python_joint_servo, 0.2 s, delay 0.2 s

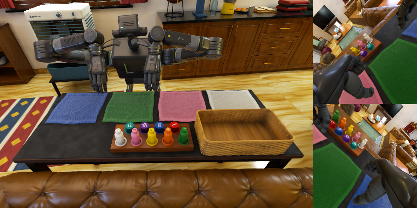R joints 148 43 -81 121 -89 92 -110, 498 -114 141, 0 0 -100, 99 16 0, 89, tips 16 -5 124, 21 98 125, 4 101 125, -12 101 122, -28 99 105. L joints 148 42 -80 120 92 -92 69, 498 107 143, 0 0 -100, -98 18 0, 64, tips 15 -9 124, 21 -87 125, 4 -87 125, -12 -87 121, -27 -88 109. Torso joints 35. Base. Camera 1175 143 572, -77 -1 -64, 0 100 -2
right.servo_j([2.588, 0.756, -1.406, 2.105, -1.548, 1.599, -1.925])
right.gripper.move(0.089)
right.move_thumb(0.016, -0.005, 0.124)
right.move_index(0.021, 0.098, 0.125)
right.move_middle(0.004, 0.101, 0.125)
right.move_ring(-0.012, 0.101, 0.122)
right.move_little(-0.028, 0.099, 0.105)
left.servo_j([2.581, 0.735, -1.396, 2.090, 1.597, -1.600, 1.204])
left.gripper.move(0.064)
left.move_thumb(0.015, -0.009, 0.124)
left.move_index(0.021, -0.087, 0.125)
left.move_middle(0.004, -0.087, 0.125)
left.move_ring(-0.012, -0.087, 0.121)
left.move_little(-0.027, -0.088, 0.109)
torso.move(0.035)
base.move(0.000, 0.000, 0.000)

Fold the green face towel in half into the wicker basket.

right.servo_j([2.518, 0.764, -1.441, 2.198, -1.634, 1.558, -1.846])
right.gripper.move(0.073)
right.move_thumb(0.015, 0.004, 0.124)
right.move_index(0.021, 0.089, 0.125)
right.move_middle(0.004, 0.093, 0.125)
right.move_ring(-0.012, 0.093, 0.122)
right.move_little(-0.028, 0.093, 0.108)
left.servo_j([2.510, 0.743, -1.430, 2.183, 1.511, -1.558, 1.281])
left.gripper.move(0.055)
left.move_thumb(0.015, -0.011, 0.124)
left.move_index(0.021, -0.082, 0.125)
left.move_middle(0.004, -0.083, 0.125)
left.move_ring(-0.012, -0.084, 0.121)
left.move_little(-0.027, -0.081, 0.111)
